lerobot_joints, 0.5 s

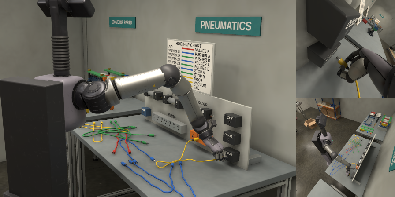R joints 122 48 -1 82 88 51 -25, 437 -533 886, 24 -12 -96, -50 -86 -2, 4, tips 17 26 91, 15 48 92, 6 37 52, -8 36 47. Torso joints 825. Base. Camera -932 -947 1488, 85 48 -23, 50 -87 1
{"j1.pos": 122.3, "j2.pos": 47.6, "j3.pos": -1.2, "j4.pos": 82.2, "j5.pos": 87.7, "j6.pos": 51.3, "j7.pos": -24.9, "grip.pos": 5, "thumb_x.pos": 16.9, "thumb_y.pos": 26.4, "thumb_z.pos": 90.5, "index_x.pos": 15.2, "index_y.pos": 47.8, "index_z.pos": 92.0, "middle_x.pos": 5.6, "middle_y.pos": 37.5, "middle_z.pos": 52.4, "ring_x.pos": -8.3, "ring_y.pos": 35.9, "ring_z.pos": 46.8, "t1.pos": 824.9, "forward.pos": 0.0, "left.pos": 0.0, "turn_left.pos": 0.0}

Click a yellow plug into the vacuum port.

{"j1.pos": 118.0, "j2.pos": 46.8, "j3.pos": 2.0, "j4.pos": 76.9, "j5.pos": 91.2, "j6.pos": 52.8, "j7.pos": -26.0, "grip.pos": 0, "thumb_x.pos": 17.6, "thumb_y.pos": 38.5, "thumb_z.pos": 84.8, "index_x.pos": 18.2, "index_y.pos": 36.8, "index_z.pos": 86.0, "middle_x.pos": 5.6, "middle_y.pos": 37.4, "middle_z.pos": 52.5, "ring_x.pos": -8.4, "ring_y.pos": 36.7, "ring_z.pos": 46.2, "t1.pos": 824.9, "forward.pos": -0.1, "left.pos": -0.2, "turn_left.pos": 0.0}
